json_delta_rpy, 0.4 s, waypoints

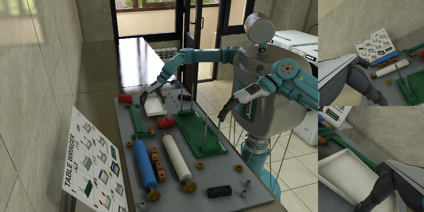R 638 -161 49, 1 9 -100, 99 -10 0, 96, tips 15 -15 121, 21 106 124, 4 106 124. L 450 363 257, 18 -21 -96, -97 -21 -13, 96, tips 15 12 123, 21 -106 124, 4 -106 125. Base. Camera 884 992 713, -21 -84 -50, -97 25 -2

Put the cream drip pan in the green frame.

{"right": {"position": {"x": 1.5, "y": 5.8, "z": 60.9}, "rotation": {"roll": -5.3, "pitch": 0.4, "yaw": -0.1}, "grip": 0.95, "thumb": {"thumb_x": 0.0, "thumb_y": 20.0, "thumb_z": 4.0}, "index": {"index_x": -1.0, "index_y": -25.0, "index_z": 5.0}, "middle": {"middle_x": 0.0, "middle_y": -4.8, "middle_z": 0.8}}, "left": {"position": {"x": -0.3, "y": 0.3, "z": 0.2}}}
